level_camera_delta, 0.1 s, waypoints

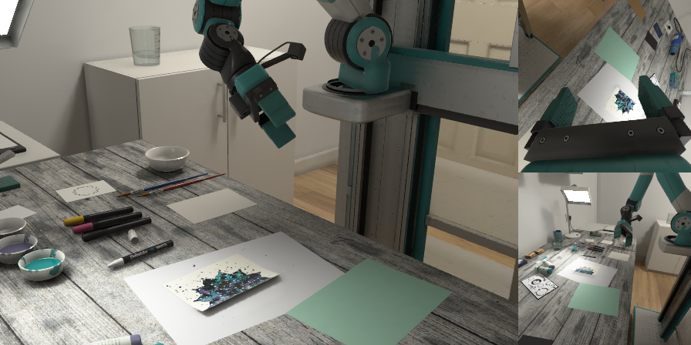R 42 276 941, 58 63 -53, -7 -60 -79, 94. Camera 469, 0 36 93, 100 -1 0

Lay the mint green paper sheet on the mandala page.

R505505495498485511500
